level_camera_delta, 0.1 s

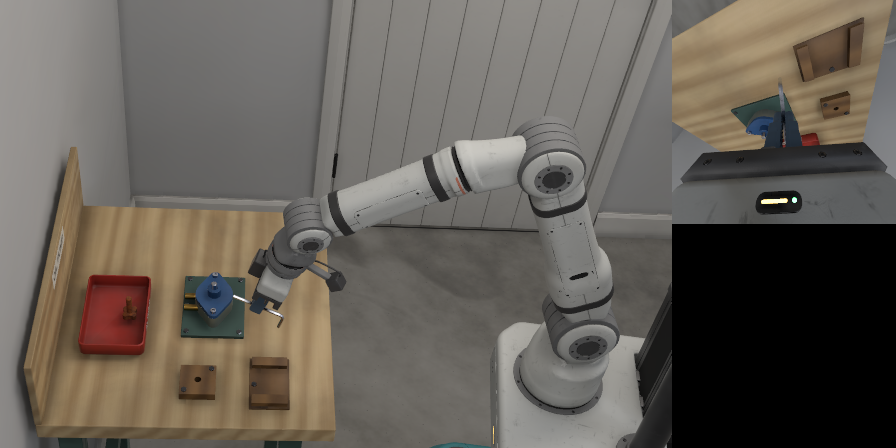R -11 1321 1138, -31 95 9, -23 2 -97, 4. Camera 1427, 6 70 71, 100 -9 0

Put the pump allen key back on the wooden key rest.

R505500481511463503496
